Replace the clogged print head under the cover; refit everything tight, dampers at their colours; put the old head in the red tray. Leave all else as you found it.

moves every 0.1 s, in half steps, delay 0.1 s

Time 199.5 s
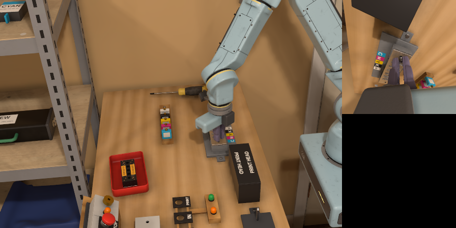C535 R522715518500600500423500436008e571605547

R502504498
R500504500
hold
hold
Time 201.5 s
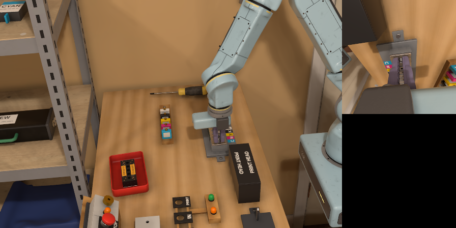C535 R522716518501600500401501510008e570603539

R498502498502618500500
R496502500502620500500
R496502500502618498500
R496502502502620498500
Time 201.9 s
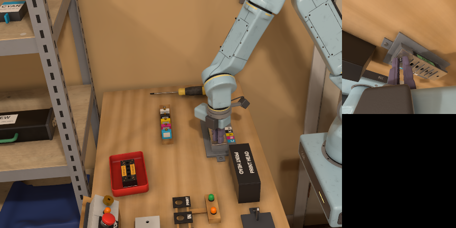C535 R521716517500600500444500583008e570601530

R496502502502620500500
R498502504502616500500e498498474
R498502504502618500500
R498502506500616500500
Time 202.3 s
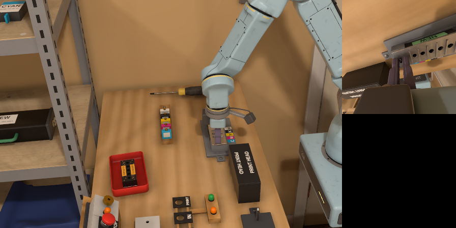C535 R521716517500600500530500595008e570601524

R500502506500616500500
R500502506502616498500
R502502506502618498500
R502502506502618500500
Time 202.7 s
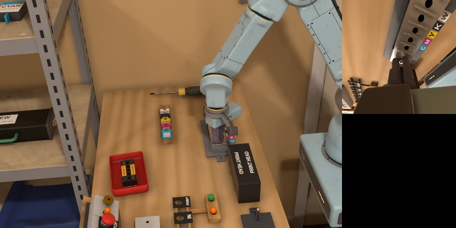C535 R520716518500600500596500527008e570601516

R502502506502616500500
R504502506502618500500
R504502506502618500500
R504502506500616500500e500504472
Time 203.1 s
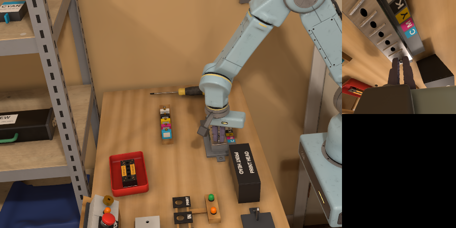C535 R521716519501600500588499453008e569601509

R506502504502618502500
R506502504502616502500
R504500504502610500500
R504498504502568500500
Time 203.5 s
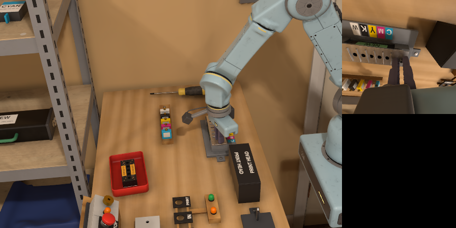C535 R522716519501600500515499401008e570602501

R502496504502522500500
R500496504500504500500
hold
hold
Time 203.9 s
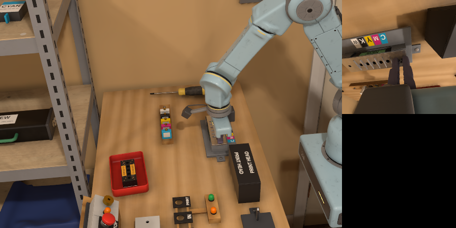C535 R522716519501600499510499400008e570603500

R500498502
R500500502502498502510
R500500502502498500505
hold
hold
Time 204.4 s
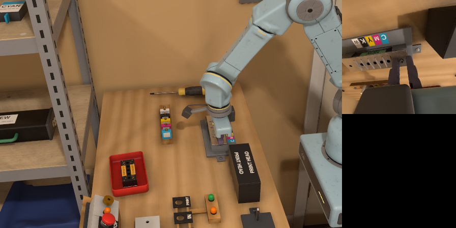C535 R522716519501600500510500401013e570603499

hold
R500498500
R500494502
R498474506
R493456508500494500500
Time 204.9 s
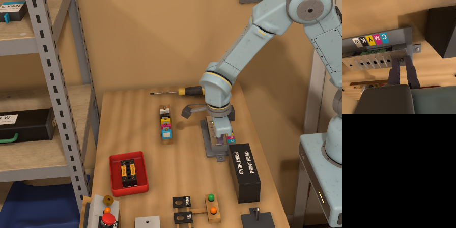C535 R522714520501600500511500401013e571602500

R483462521498458500500
R472480536498418500503
R467490548500402500500
R465492548500398500500
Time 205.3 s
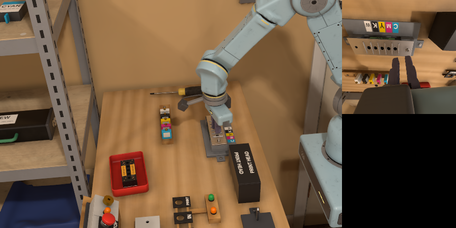C535 R517708525500600500549500413016e572600507

R463494550500396498500
R463496550500396498500
R465498548498398498500
R467498544498398500500
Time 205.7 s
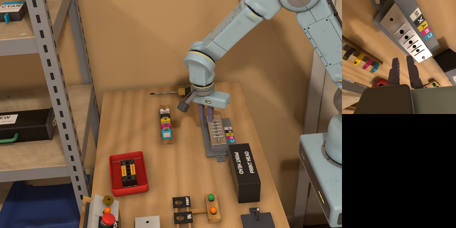C535 R509707537501600500598499481016e567603518

R467500544500398500500
R469500544500398500500
R469500544500398500500e486514557
R469500546498398500500
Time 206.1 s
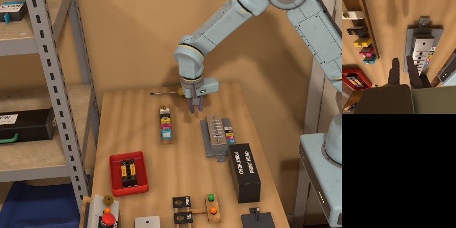C535 R503706546501600500589500546016e563606530

R467500546498398500500
R467502542500398500500
R468502540500398500500
R472502540500400500500
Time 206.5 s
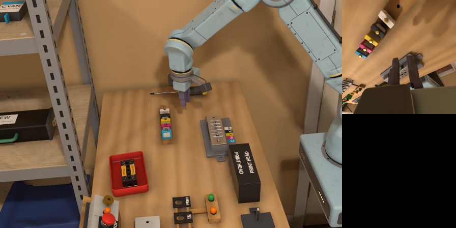C535 R496706555501600500531500595016e560610541

R474504538500398500500
R476506532500398500500
R476508532498398500500
R476508534498398500500
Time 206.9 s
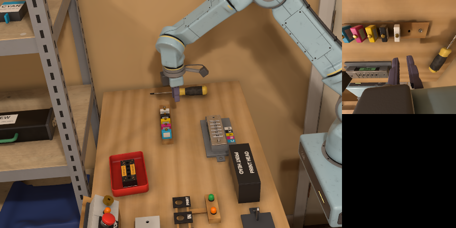C535 R489708564501600500447501585016e558616551

R476506534500398500500
R478508531500398500500
R480510529498400500500
R480512529498400500500
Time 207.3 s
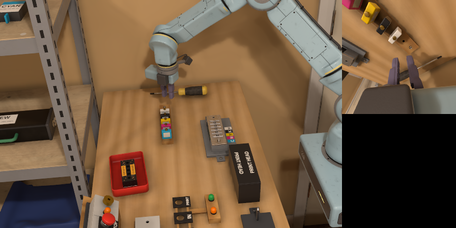C535 R485709570501600500406501534016e556623561

R485522519500432502500
R493534508500474502500
R498532504
R500524502
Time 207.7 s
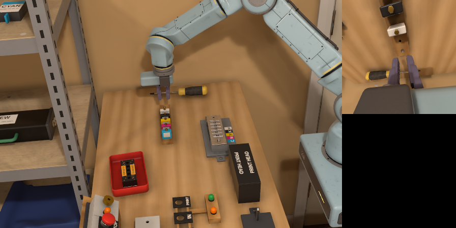C535 R482715574500600500400500494016e554627565

R500514500
hold
hold
hold
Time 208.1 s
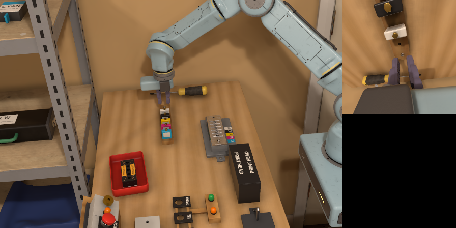C535 R482717574500600500400500495016e553628565

hold
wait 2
R500512498
R500524498
R500526498
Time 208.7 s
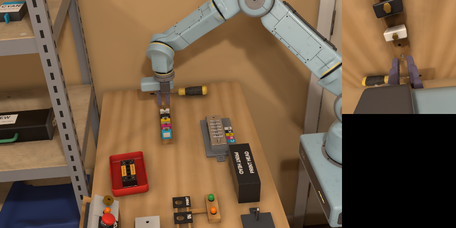C535 R482720574500600500400500495016e553629566

R500520500500500500497
R496512500
R494504500
hold
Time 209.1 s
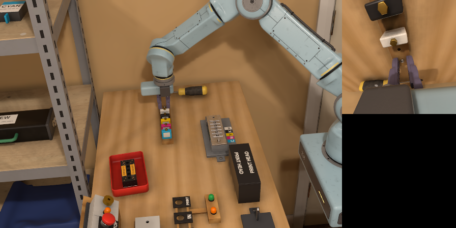C535 R482722574500600500400500495016e552631566

R498504498
R498504498500500500485
hold
R500504500
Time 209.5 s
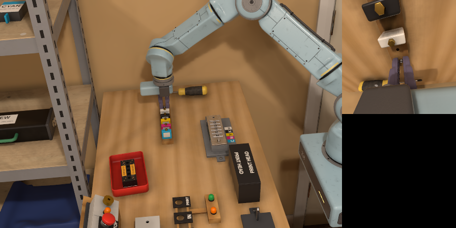C535 R481722574500600500400500495008e551631566

hold
hold
hold
hold
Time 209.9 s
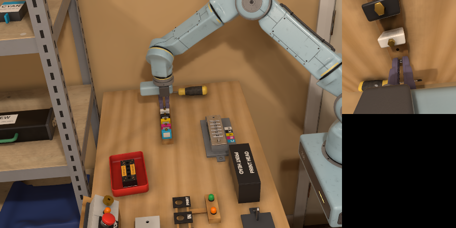C535 R481722574500600500400500495008e551631566

hold
R500486500
R500466500
R504444496
R513438491
R542452473500490500500
